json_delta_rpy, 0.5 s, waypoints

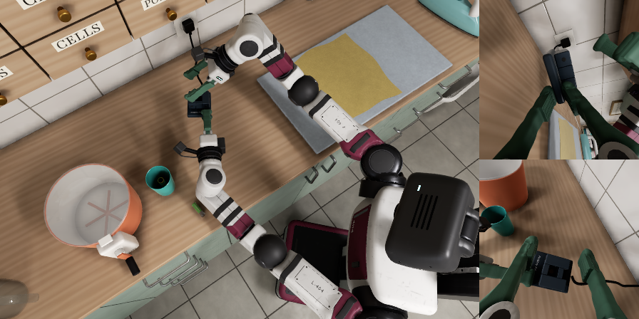R 625 -313 221, 70 29 -65, 30 -95 -9, 62. L 580 -273 133, 30 -95 -13, -2 -14 99, 11. Camera 391 148 960, 8 -35 -93, -98 -20 -1

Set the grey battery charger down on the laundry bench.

{"right": {"position": {"x": -8.1, "y": -9.2, "z": -25.5}, "rotation": {"roll": 3.4, "pitch": 0.6, "yaw": -2.3}}, "left": {"position": {"x": -0.5, "y": 2.6, "z": 2.6}, "rotation": {"roll": -0.1, "pitch": -0.1, "yaw": -0.1}, "grip": 0.00}}
